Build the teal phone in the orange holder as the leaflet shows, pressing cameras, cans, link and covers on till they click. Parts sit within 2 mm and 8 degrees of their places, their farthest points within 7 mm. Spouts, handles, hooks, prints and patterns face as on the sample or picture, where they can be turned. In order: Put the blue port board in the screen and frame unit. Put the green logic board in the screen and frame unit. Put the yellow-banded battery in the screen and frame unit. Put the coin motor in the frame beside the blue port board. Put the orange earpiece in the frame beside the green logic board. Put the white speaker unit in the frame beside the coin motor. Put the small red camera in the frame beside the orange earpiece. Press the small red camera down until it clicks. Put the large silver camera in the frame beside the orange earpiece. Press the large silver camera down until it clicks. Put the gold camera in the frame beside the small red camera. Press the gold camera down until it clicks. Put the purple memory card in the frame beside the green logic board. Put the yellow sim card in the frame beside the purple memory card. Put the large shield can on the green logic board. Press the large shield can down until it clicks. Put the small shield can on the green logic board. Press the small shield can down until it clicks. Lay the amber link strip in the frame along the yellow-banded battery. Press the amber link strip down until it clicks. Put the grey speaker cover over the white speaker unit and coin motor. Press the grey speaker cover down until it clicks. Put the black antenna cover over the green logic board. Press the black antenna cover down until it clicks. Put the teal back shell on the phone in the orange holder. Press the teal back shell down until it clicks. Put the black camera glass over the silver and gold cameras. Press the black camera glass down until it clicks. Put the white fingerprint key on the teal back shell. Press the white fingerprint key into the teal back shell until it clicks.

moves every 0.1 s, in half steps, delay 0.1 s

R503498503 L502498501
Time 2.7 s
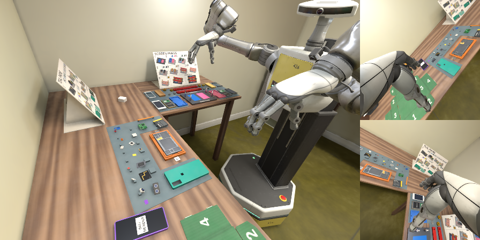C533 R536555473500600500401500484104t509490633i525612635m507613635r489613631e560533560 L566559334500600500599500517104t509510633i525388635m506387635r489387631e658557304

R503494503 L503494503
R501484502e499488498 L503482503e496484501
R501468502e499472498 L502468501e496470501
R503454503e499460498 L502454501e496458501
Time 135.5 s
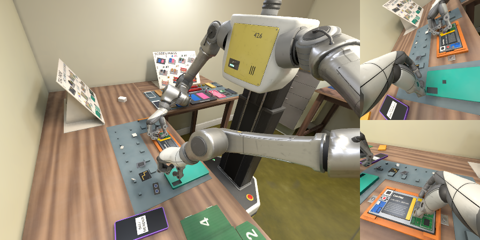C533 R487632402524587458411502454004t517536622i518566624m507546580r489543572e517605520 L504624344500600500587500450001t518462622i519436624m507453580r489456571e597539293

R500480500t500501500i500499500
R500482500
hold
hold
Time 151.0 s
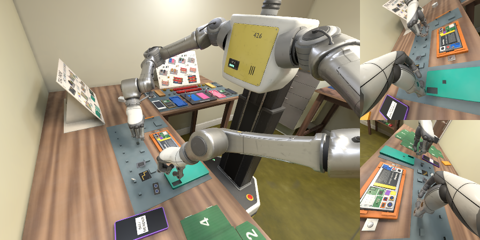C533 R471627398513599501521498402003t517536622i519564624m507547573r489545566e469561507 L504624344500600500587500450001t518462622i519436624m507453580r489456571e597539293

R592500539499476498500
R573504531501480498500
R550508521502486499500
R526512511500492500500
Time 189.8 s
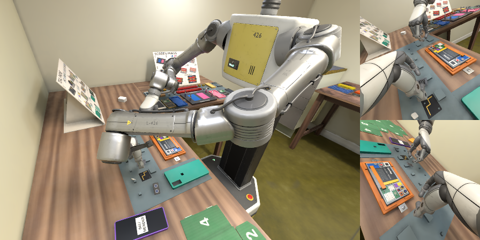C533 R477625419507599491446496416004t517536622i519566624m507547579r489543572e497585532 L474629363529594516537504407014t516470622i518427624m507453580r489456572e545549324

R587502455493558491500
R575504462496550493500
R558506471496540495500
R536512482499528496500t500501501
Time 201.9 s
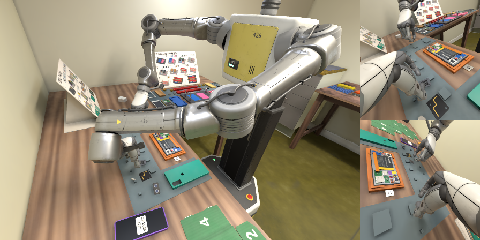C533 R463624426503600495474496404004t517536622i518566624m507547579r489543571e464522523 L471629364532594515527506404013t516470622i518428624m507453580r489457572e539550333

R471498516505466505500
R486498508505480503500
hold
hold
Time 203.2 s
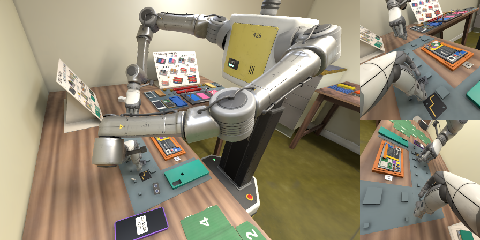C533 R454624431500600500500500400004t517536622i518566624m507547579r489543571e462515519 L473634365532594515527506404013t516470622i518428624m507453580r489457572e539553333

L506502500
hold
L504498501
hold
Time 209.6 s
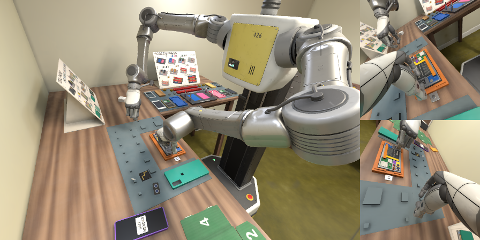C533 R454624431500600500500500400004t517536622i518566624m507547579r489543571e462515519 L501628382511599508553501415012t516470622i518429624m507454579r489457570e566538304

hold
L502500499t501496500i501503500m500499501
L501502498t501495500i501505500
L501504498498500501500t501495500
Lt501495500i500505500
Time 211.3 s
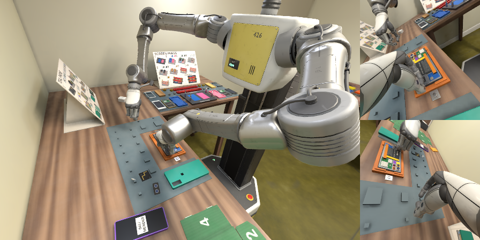C533 R454624431500600500500500400004t517536622i518566624m507547579r489543571e462515519 L500632382511599508553501415000t519455622i520444623m507453576r489456568e565540305

Lt501490496m500500497r500500497
L506516498t501490497m500500497r500499497
Lt501490497m500500497r500499497
Lt501490497m500500497r500499497
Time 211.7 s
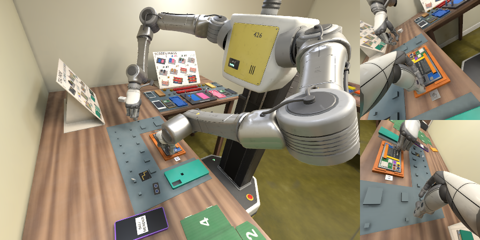C533 R454624431500600500500500400004t517536622i518566624m507547579r489543571e462515519 L500632382511599507553500415000t519455621i520444622m507452573r489456565e565541305

Lt501490497m500500497r500499497
R505498488500498500500t499496500i499504500 L506506498t501490497m500500497e496498501
R510498468500494500500t499493500i499507500 L505486496t501490497m500499498r500499499e499484496
R519498443501490498500t498490500i499510500 L505470495500496500500t501490497m500499498r500499499e504480493
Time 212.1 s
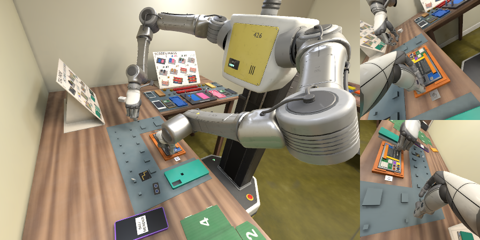C533 R454624430500600500501500400007t517534622i518568624m507547580r489543571e462515518 L500632382511599507553500415000t519455622i520444623m507452569r489455561e564540305

R527498420501488496500t499490500i499509500 L507458490499492502500t501490496
R535498403501484496500 L519462472499486502500t501490496
R537498394501482496500 L531476441497480505500t501490496
R537498388501482496500t500499500 L541490418495474505500t501490496
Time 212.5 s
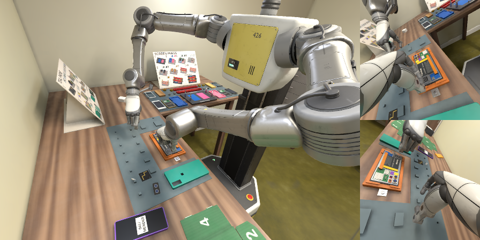C533 R460624413503600501511500401023t515524622i517578624m507547580r489543571e458515503 L502625377510599506559499419000t519454622i520443623m507451567r489454560e569536302

R537500388501482496500 L546496406493472506500t501490496
R537500388501482496500 L546498404493472506500t501490496
R536500390501482496500 L546500404495472505500t500496498i501504498m500499498r500499498
R536500390501482496500 L544500407495472505500t500498499i500502499m500500501r500500501
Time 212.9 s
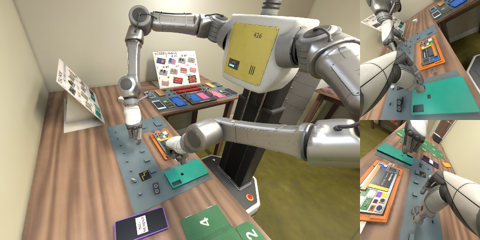C533 R467625389507600503525501403023t515523622i517578624m507547580r489543571e457515478 L511624357504600504574499433000t519454622i519443623m507451567r489454560e590536294

R536500392499482496500 L544500411493472506500t500499499m500501503r500501503
R536500392499484496500 L537500423493476504500i501502499m500502505r500502505
R534498393499482496500e541532393 L527500442495482504500i501502499m500501504
R531502404499484496500e543538401 L517498466497490503500m500500503r500501502
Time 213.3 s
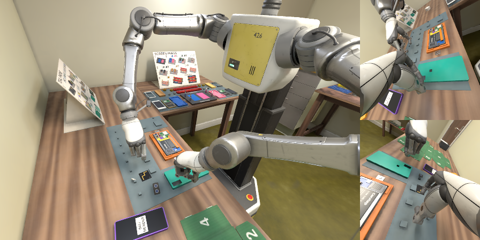C533 R475625366510599505537501407023t515523622i517578624m507547580r489543571e463517453 L519624339500600500585500447000t519456622i520443624m507453570r489455563e610535291

R525512425499488496500 Lr500500501
R516518452499492496500 Lm500500501r500500501
R507522479499494498500 Lm500500501
R501518498
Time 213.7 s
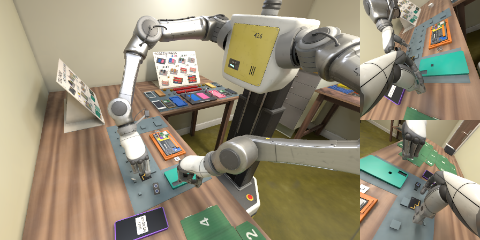C533 R479628351513599506545500411023t515523622i517578624m507547580r489543571e471524437 L521624336499600500587500450000t519456622i520443624m507453573r489455565e614535291

R501508502498498501500
hold
hold
hold
hold
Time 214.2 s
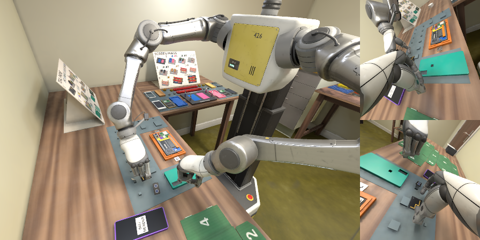C533 R479630351513599506546499411023t515523622i517578624m507547580r489543571e472527436 L521624336499600500586500450000t519456622i520443624m507452573r489455565e614535291

R501498504
R500498506 L499498504
R498498507 L500498506i500501499
hold
hold
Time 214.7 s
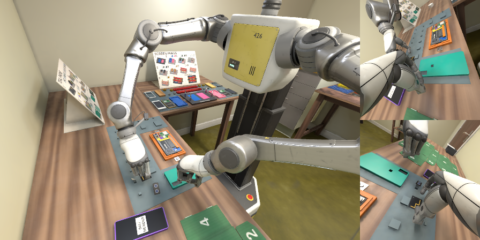C533 R479630351513599506546499411023t515523622i517578624m507547580r489543571e472527436 L520624337500600500587500450000t519455622i520442624m507452573r489455565e614535291

Li500502499
hold
R503506503
R504518505
R505524505
R505522505
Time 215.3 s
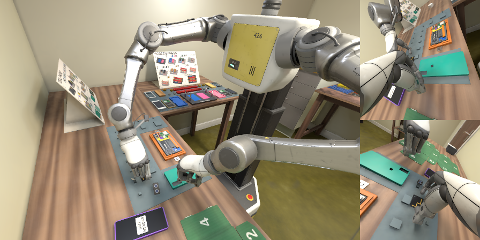C533 R479632352513599506546499411023t515523622i517578624m507547580r489543571e472528436 L520624337499600500586500450000t519455622i520442623m507452573r489455565e614535291

R505518503
R503512503
R501506504
hold
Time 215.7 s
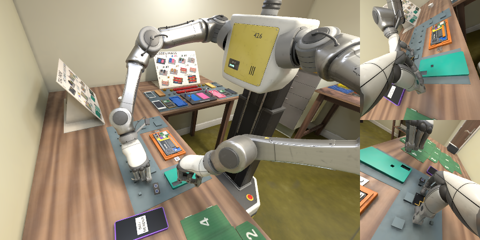C533 R480636352513599506546499411023t515523622i517578623m507547580r489543571e473532436 L520624337499600500586500450000t519455622i520442623m507452573r489455565e614535291

hold
Rt500502500i500498500
Rt501505500i501495500
hold
Rt501504500i501495500
Rt500501500i500499500
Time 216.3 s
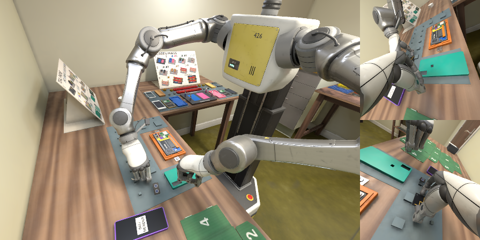C533 R480636352513599506546499411019t516526622i518575623m507547580r489543571e473532436 L520624337499600500586500450000t519455622i520442623m507452573r489455565e614535291

Rm500500499r500500498
Ri500498499m500500498
Rt500502500m500500497r500500497
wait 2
R502492501
R501482504
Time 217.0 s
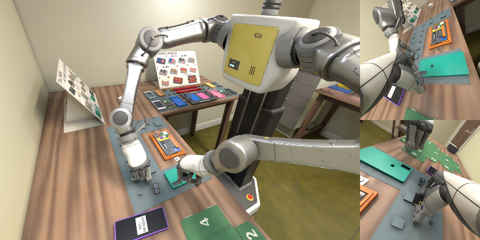C533 R480636352513599506546499411019t516526622i517575623m507547577r489543568e473532436 L520624337499600500586500450000t519455622i520442623m507452573r489455565e614535291

R502466506
R502456516
R509462547500502500500
R518472580
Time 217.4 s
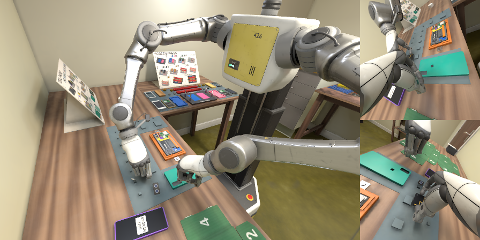C533 R480632352513599506546499411019t516526622i517575623m507547577r489543568e471526437 L520624337499600500586500450000t519455622i520442623m507452573r489455565e614535291

R523484604
R525494611
R526500613
R526500613501502498500
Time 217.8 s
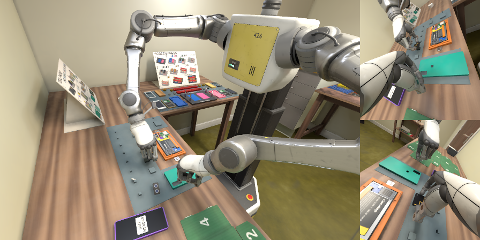C533 R484627372512599505545499411019t516526622i517575623m507547577r489543568e463519454 L520624337499600500586500450000t519455622i520442623m507452573r489455565e614535291

R526500615
R526500615
R524500609
R522500600500500500500 Li500503499
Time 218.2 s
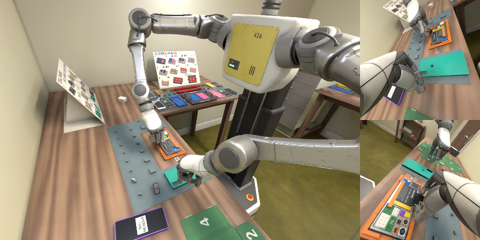C533 R489627395513599505544499410019t516526622i517575623m507547577r489543568e458517475 L520624337499600500586500450000t519455622i520442623m507452573r489455565e614535291

R517502576
R513506553
R506510529502500499500
R502512514
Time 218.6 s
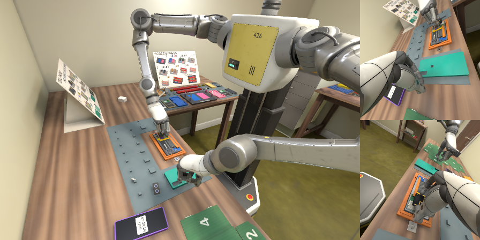C533 R492627410512599504544499410019t516526622i517575623m507547577r489543568e457518489 L520624337499600499586500450000t519455622i519443624m507452573r489455565e614535291

R502508506
Li501502499
hold
hold
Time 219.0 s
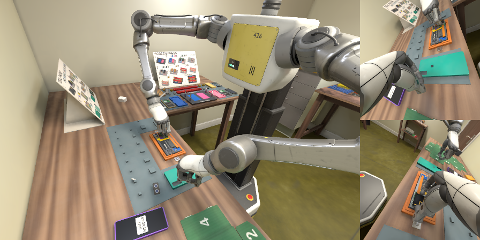C533 R493630413512599505544499410019t516526622i517575623m507547577r489543568e457519490 L520624337500600499586500450000t519455622i520442624m507452573r489455565e614535291

Li500502499
hold
R502500499
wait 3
R501502502
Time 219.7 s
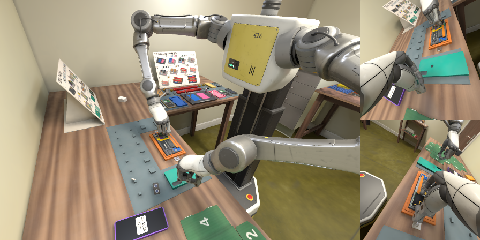C533 R493630413512599505544499410019t516526622i517575623m507547577r489543568e457519490 L520624337500600499586500450000t519455622i520442624m507452573r489455565e614535291

R501504502500498500500
R501506502
R501506502
hold
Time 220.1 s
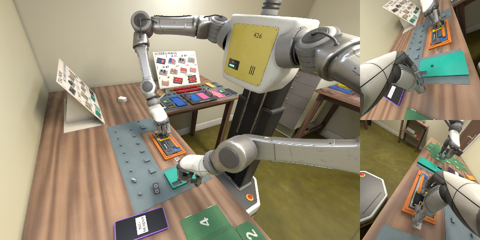C533 R493631413512599506545499411019t516526622i517575623m507547577r489543568e457520490 L520624337500600499586500450000t519455622i520442624m507452573r489455565e614535291

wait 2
Rt500501500i500499500
Rt500500499i501500500
Rt500499500i500501500
hold
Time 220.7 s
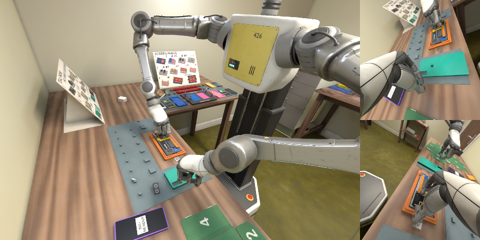C533 R493631413512599506545499411019t516526622i517575623m507547577r489543568e457520490 L520624337500600499586500450000t519455622i520442624m507452573r489455565e614535291

Rt499498500i499502500 L501498502
hold
Ri500503500
Rt500499500i500503500
R500496500
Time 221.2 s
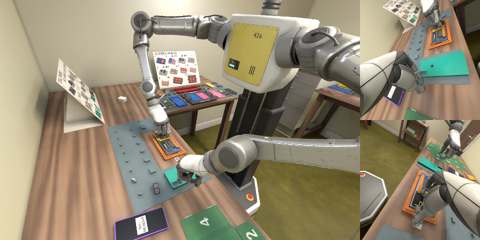C533 R493631413513599506545499411022t515524622i517577623m507547577r489543568e457520490 L520624337500600499586500450000t519455622i520442624m507452573r489455565e614535291

R501490502
R502484501i500500501m500500501r500500501
R502482501m500500502r500500502
R501484502m500500503r500500503
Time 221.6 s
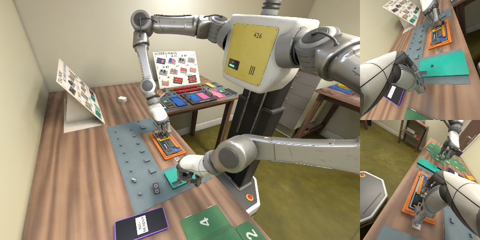C533 R493629413513599506545499411023t515524622i517579623m507547577r489543568e457519490 L520624337500600499586500450000t519455622i520442624m507452573r489455565e614535291

hold
hold
hold
R500500500t501503500i500496500
R500502500t501505500i500495500
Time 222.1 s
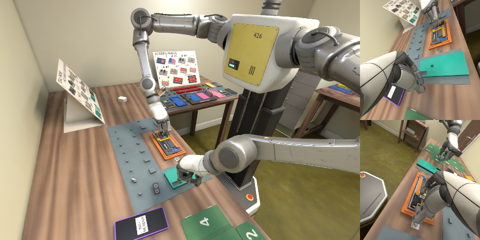C533 R493628413512599506545499411023t515524622i517578624m507547580r489543571e457517490 L520624337500600499586500450000t519455622i520442624m507452573r489455565e614535291

R498502501i500495500
R499502502t501505500i501495500
R499502502t501505500i501495500 Li500501499
R498502501i501495500
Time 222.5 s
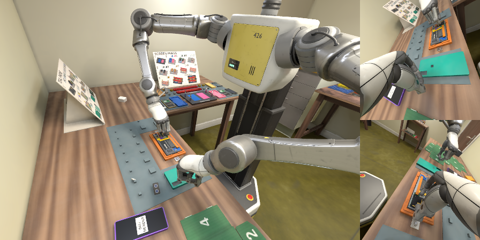C533 R493628413513599506545499411015t516529622i518573624m507547580r489543571e457517490 L520624337499600499586500450000t519455622i520442624m507452573r489455565e614535291

R498502501t501504500i501495500
R500502500t501505500i500495500
R501502502i500495500
R501502502t501504500i500495500
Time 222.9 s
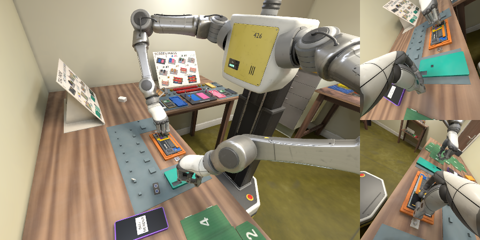C533 R492629412513599506545499411005t517535622i519566624m507547580r489543571e457518489 L520624337500600499586500450000t519455622i519442623m507452573r489455565e614535291

R499502502t501504500i501495500
R498502501502500499500t501504501i501494500
R500504500t501504500i501494499
R502506501t501505500i501495499
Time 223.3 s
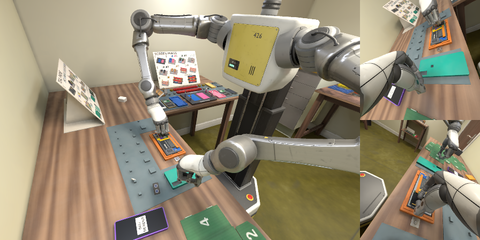C533 R492630412513599506545500410000t518539622i519560624m507547580r489543571e457518489 L520624337500600499586500450000t519455622i519442623m507452573r489455565e614535291

R502508501t501505500i500497500
R501508502t500502499i500498499
R501510502t500503499i500497499m500500498r500500498 Li500502499
R501512504t501506497i501494497m500500497r500500497
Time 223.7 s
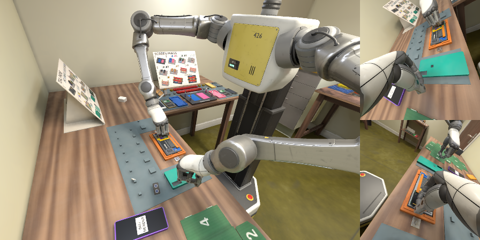C533 R492631412513599506545500411000t518543622i520556623m507547580r489543571e457520488 L520624337499600499586500450000t519455622i519442623m507452573r489455565e614535291

R501514504t501510497i502491496m500500496r500500497 Li501502499
R501518504t501510497m500500497r500500497
Rt501510497m500500497r500500497
Rt501509498i500492497m500500497r500500497
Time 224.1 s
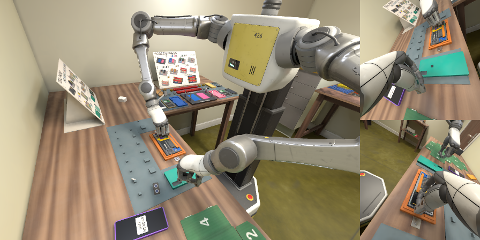C533 R492632412513599506545500411000t519544621i522554622m507547575r489543567e457521488 L520624337499600499586500450000t519455622i520442623m507452573r489455565e614535291

Rt501509498m500500497r500501497
Rt501509498m500500497r500501497
Rt501510498m500500497r500501497
R500510506t500509498i501493497 L502498501
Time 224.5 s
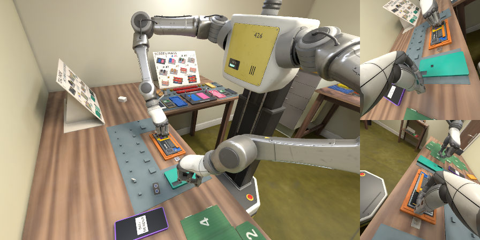C533 R492632412513599506545500411000t519543621i520554622m507547572r489544563e457521488 L520624337499600499586500450000t519455622i520442623m507452573r489455565e614535291

R500494506t499500505i499504505m500500501r500500501 L511492495500496500500i500503499
R501476502t494475513i496529514m500498504r500499506 L523484487500492500500
R505466495499500502500t492459512i495547513m499500508 L540474480500488500500
R514466482t492455506i497546506m499501505r500499506 L553470475500486500500i500502499
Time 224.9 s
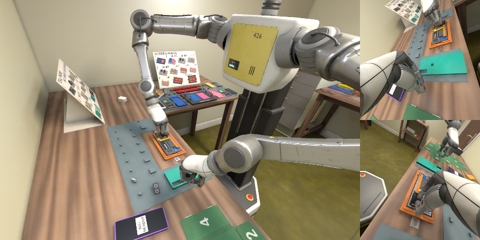C533 R492629412513599506545500411008t516533631i517568632m507546573r489544566e457518488 L523622335499600500588500453000t519455622i520442623m507452573r489455565e617534291

R527476457497500505500t495470499i500529498m499501506r500500505 L558466469500484500500
R537486432497500505500t498489499i501508499 L556468470500484500500
R543496417497500505500t500499500i501500500 L545474475500488500500
R546498412497500505500 L533484483500492500500
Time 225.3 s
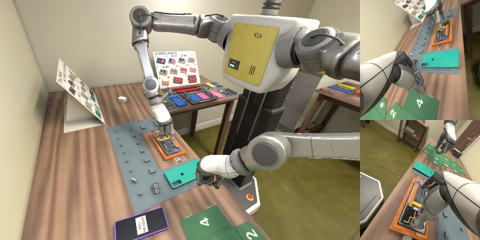C533 R496625403510599505545500411065t510496633i516607635m506547580r489544571e457515481 L533616329499600499593500462000t519455622i520442623m507452573r489455565e631527292

R549498409495500505500 L517490493
R547498410495500505500
R548498412495500505500
R548498412496500507500
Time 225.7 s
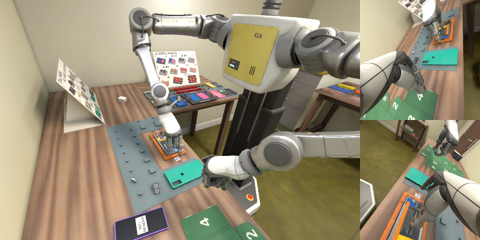C533 R507625382506600503545500411062t510498634i516605635m506547580r489544572e460517462 L538614327499600500594501466000t519455622i520442623m507452573r489455565e636523293

R550498411496500507500
R547498414495500505500
R540498429495500505500
R531500446
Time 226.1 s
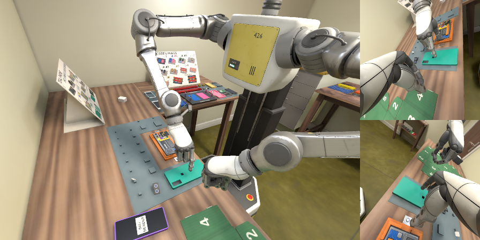C533 R517625363502600502545500411062t510498634i516605635m506547580r489544572e467518443 L538614327499600500594500465000t519455622i520442623m507452573r489455565e635523293

R520506467497500503500
R510510483
R503508495
hold
